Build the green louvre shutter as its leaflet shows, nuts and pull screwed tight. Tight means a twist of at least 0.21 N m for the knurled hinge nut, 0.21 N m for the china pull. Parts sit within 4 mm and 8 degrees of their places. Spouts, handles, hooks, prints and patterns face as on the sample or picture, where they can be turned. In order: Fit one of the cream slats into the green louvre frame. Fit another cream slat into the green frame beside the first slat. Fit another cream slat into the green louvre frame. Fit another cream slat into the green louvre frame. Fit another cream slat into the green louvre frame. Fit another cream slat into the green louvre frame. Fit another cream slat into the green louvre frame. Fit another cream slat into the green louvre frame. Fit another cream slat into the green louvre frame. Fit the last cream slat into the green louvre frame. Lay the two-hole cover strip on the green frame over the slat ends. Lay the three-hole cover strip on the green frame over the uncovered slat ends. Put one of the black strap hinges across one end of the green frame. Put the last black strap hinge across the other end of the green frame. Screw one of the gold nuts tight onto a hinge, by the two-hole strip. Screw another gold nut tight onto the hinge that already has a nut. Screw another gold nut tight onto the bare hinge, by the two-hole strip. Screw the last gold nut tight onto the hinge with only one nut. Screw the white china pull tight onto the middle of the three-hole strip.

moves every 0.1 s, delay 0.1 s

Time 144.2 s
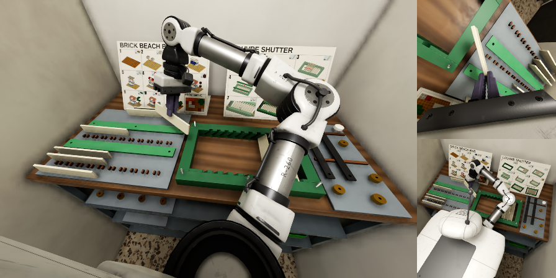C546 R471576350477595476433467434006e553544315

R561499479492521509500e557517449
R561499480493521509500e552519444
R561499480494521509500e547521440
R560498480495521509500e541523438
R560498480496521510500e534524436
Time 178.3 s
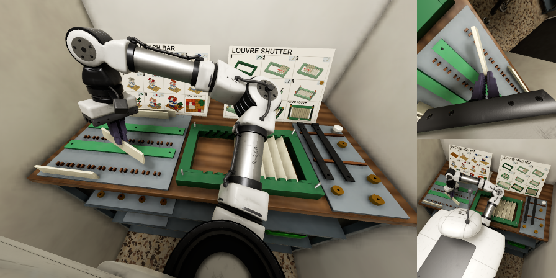C546 R440578320487597480445476420006e531548328

R566499502490525508500e579526463
R566499502491525509500e574528455
R566499503492524509500e569533449
R566499504492524510500e562536443
R566499505493524511500e554538438
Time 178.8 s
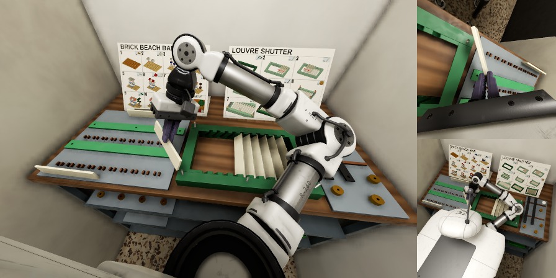C546 R473577321462589476423455455006e569562309

R566499505495525511500e546538434
R566499506496525511500e536536434
R566499506497524511500e528536434
R566504506497523511500e519537438
R564509506498521510500e512537443
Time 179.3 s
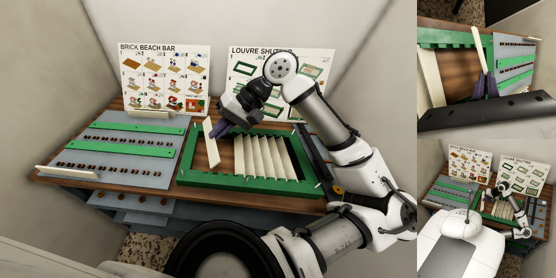C546 R510577325436576493424435497006e593584270

R554517505499515507500e505533455
R541525503500510504500e500531467
R524525503500505502500e498523481
R511520502e498516490
R503511501
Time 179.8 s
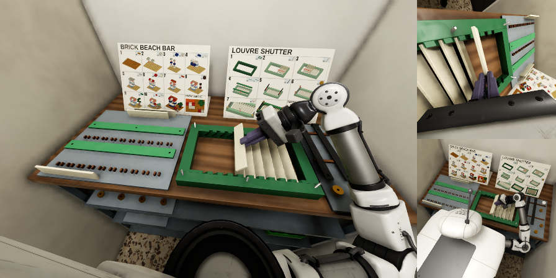C546 R528587327429571504430429510006e594599255

R501504500
hold
hold
R499504500
R499508500
R500510500
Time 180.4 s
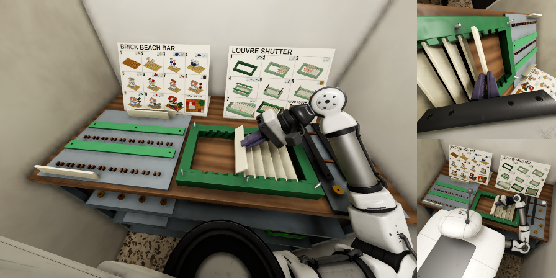C546 R528589327430571504430430509006e593600254

R501509501
R500508502501499500500
R499507502
R496507502501499500500
R494508501501500499500
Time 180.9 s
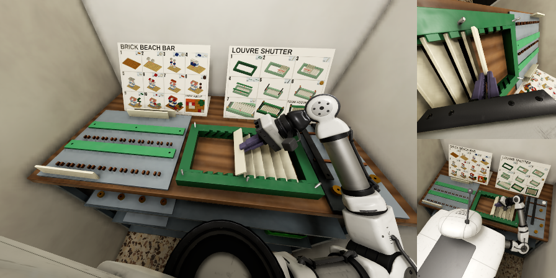C546 R528593327429571504430429508006e593603254

R491510501
R489512500501501499500
R488512500501501500500
R490510500
R494506501
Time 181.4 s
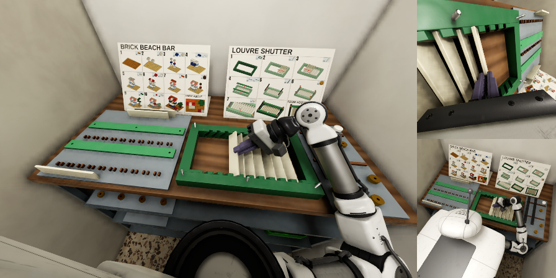C546 R523598328430571506429430507006e592607254

Re501498498
hold
hold
hold
R500500500500500500510
R500500500500500500505
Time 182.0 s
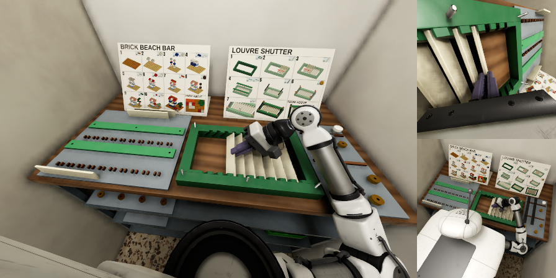C546 R522599328430571506429429507006e592607253

hold
hold
hold
hold
hold
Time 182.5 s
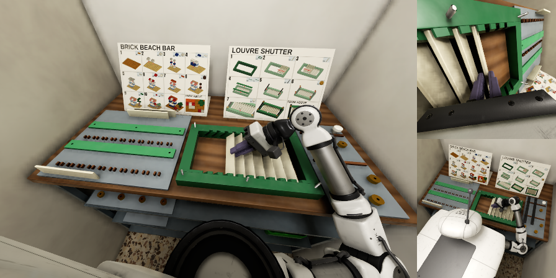C546 R522599328430571506429429507011e591607253

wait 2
R504496499
R506490499
R503481499
R494474498500499499500
R481467495500495497500
R467464492500490495507e504462532
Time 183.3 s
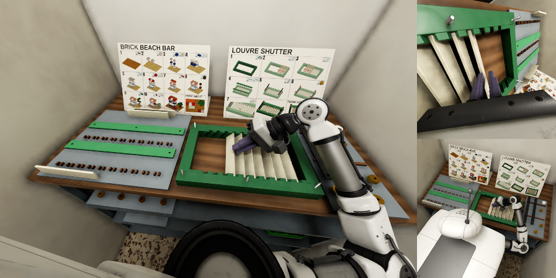C546 R522593327430571506429430507011e593603255

R453471490500485493500e500457542
R444481488501481491500e493457551
R439491487502478490500e485460558
R438497487502477489500
R438501487503477489500
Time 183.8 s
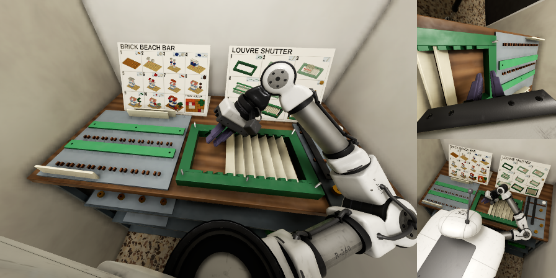C546 R496581321443581487421442482018e588579284

R439502488504477490500
R439501488505477490500e454462560
R439501489506477490500e446462557
R439501489507477491500e439464552
R439501490507477492500e432467547
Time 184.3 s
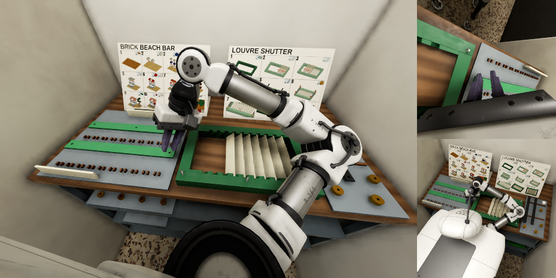C546 R465581314468592476426460446018e563560314

R438501490508478492500e427469540
R438501491509478493500e423472532
R438501491509477494500e422476524
R438501492510477495500e421480517
R438501492511477495500e421482510
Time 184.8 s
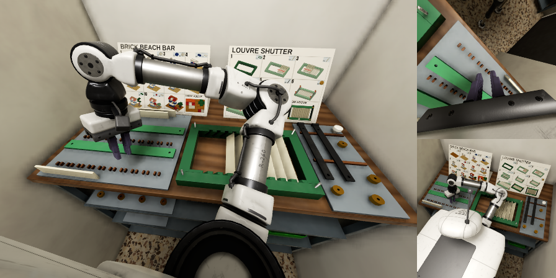C546 R434581309490598481450479416018e524546329

R438500493511478496500e422485502
R437500493510479497500e425488496
R437501493509481498500e429492491
R443501493507486499500e439496489
R452501494505492500500e451499488
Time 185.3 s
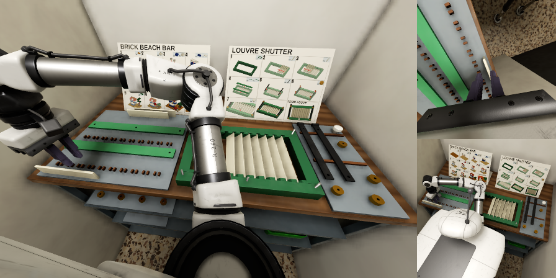C546 R406582305499600495481495402018e493541328

R466500497503496500500e468501491
R479500499e480501494
R490501500e492501498
hold
hold
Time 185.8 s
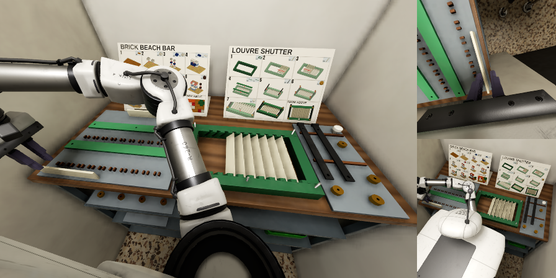C546 R390582303500600500489500401018e477541323

hold
R501505503
R502512506
R504522509
R504527510
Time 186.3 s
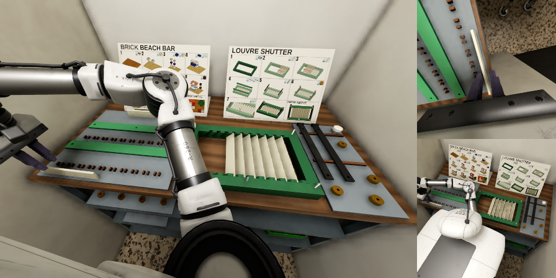C546 R390585304500600500489500401018e477542324

R503526507e507511507
R502520504e505507504
R501515500e503506503
R500512500e501505502
R500507500
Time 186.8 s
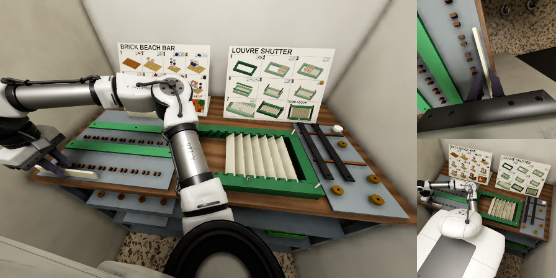C546 R392596307500600500489500401018e480547327

R500503500
hold
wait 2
R500500500500500501482
hold
hold
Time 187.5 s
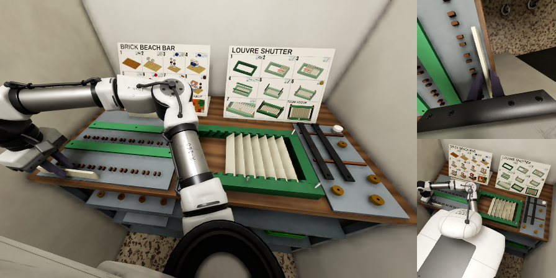C546 R392597307499600500489500401018e480548328

hold
hold
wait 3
R500493500
R500485500
R500473500
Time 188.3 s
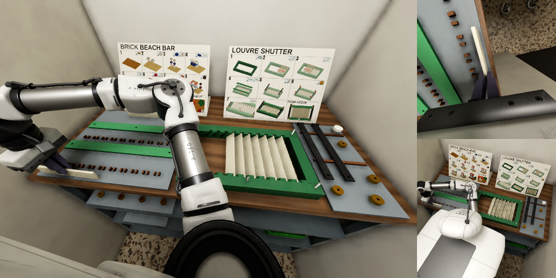C546 R392596307499600500489500401006e480547327

R502465500500501499500e500484493
R512464501499502500500e510483495
R525471503498504500500e524486500
R543481506495509501500e544493507
R556488507492515501500e559499510
